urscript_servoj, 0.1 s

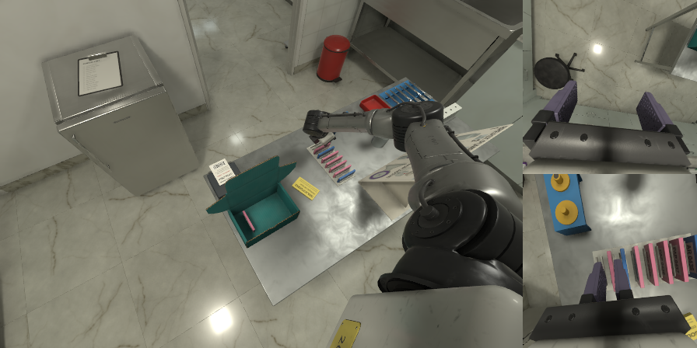R joints 19 65 -52 68 44 -70 128, 331 -691 90, -23 -49 -84, -91 41 1, 16. L joints 42 113 -40 131 -73 66 7, 320 452 507, 23 -14 -96, -31 -95 6, 94. Torso joints 603. Base. Head -54 62. Camera 198 -52 874, 28 -38 -88, -81 -59 0
servoj([0.3273, 1.1345, -0.9142, 1.1807, 0.7709, -1.2288, 2.2275]) # right
rq_move(212) # right
servoj([0.7263, 1.9637, -0.6954, 2.2926, -1.2791, 1.1571, 0.1288]) # left
rq_move(0) # left
set_torso([0.603])
set_base([0.000, 0.000, 0.0000])
set_head([-0.9398, 1.0741])

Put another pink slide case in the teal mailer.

servoj([0.3276, 1.1082, -0.9170, 1.1443, 0.7577, -1.2103, 2.2221]) # right
servoj([0.7271, 1.9647, -0.6954, 2.2915, -1.2781, 1.1580, 0.1270]) # left
set_base([0.000, 0.000, -0.0001])
set_head([-0.9381, 1.0740])
